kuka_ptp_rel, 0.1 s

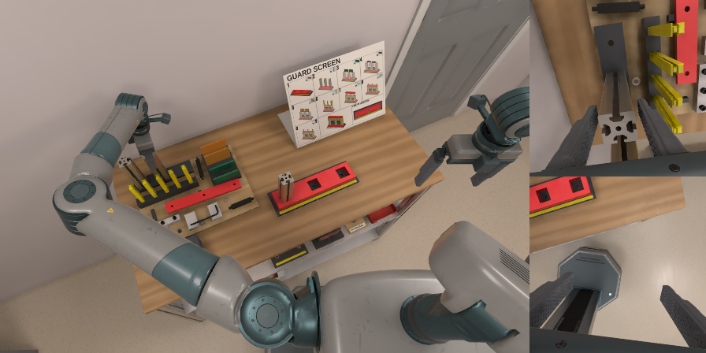R joints 108 47 -74 136 -60 100 -87, 380 -202 379, 0 0 -100, 0 -100 0, 128. L joints 104 66 -119 74 -88 80 -59, 586 660 152, -6 14 -99, -91 -41 0, 58. Torso joints 791. Base. Camera 24 229 1084, 46 3 -89, 1 -100 -3

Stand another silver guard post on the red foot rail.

L: PTP_REL {A1 -0.05, A2 -0.09, A3 0.02, A4 -0.13, A5 0.05, A6 0.01, A7 -0.06}
L: GRIP(18.8)
